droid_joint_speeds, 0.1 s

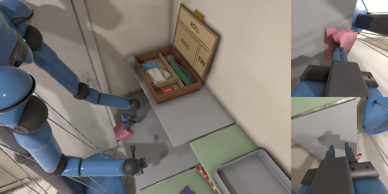R joints 20 -15 101 24 -78 69, 384 -232 122, 28 33 -90, -96 10 -26, 35. L joints -19 14 54 7 -89 -77, 381 87 40, -37 1 -93, -93 7 37, 4. Torso joints 839. Base. Camera 303 -669 1196, 20 63 -75, 93 -36 -5

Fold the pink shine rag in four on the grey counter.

[0.00, 0.00, 0.00, 0.00, 0.00, 0.00, 0.63, 0.00, 0.12, -0.22, -0.02, 0.06, -0.08, 1.00, 0.000, 0.000, 0.000, 0.00]
